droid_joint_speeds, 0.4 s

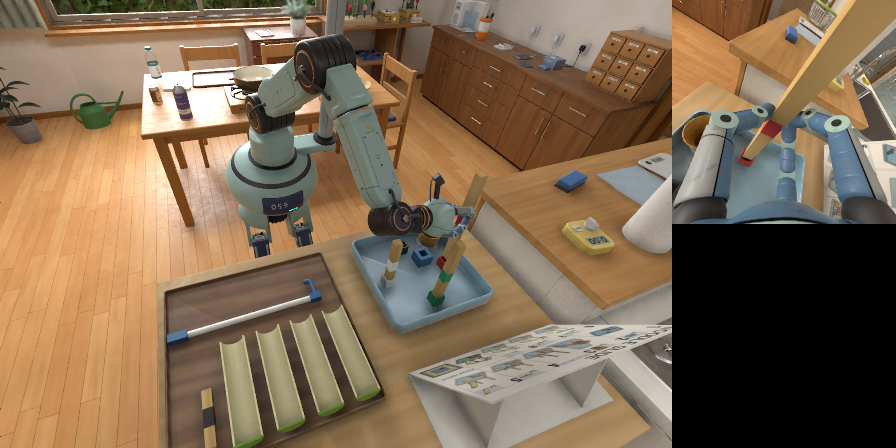R joints -14 40 92 -96 -70 134, 494 368 220, -8 95 -30, 100 7 -3, 13, tips 0 -20 147, 6 10 142, -6 10 142. Torso joints 283. Base. Camera 938 -187 773, -65 29 -70, 37 93 5

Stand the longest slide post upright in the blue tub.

[0.00, 0.04, 0.01, 0.04, 0.02, -0.06, 1.00, 0.000, 0.000, 0.000, 0.000, 0.000, 0.000, 0.000, 0.000, 0.000, 0.000, 0.000, 0.000, 0.000]
